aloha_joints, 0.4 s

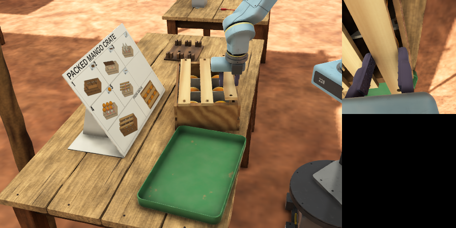R joints -6 38 -11 105 -15 46 -79, 552 -41 132, -6 -15 -99, -92 40 0, 37. Torso joints 531. Camera 1093 902 708, -27 -80 -54, -94 35 -4
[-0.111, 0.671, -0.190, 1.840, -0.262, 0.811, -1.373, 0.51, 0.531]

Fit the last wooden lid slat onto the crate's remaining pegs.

[-0.111, 0.684, -0.189, 1.843, -0.257, 0.792, -1.364, 0.00, 0.531]
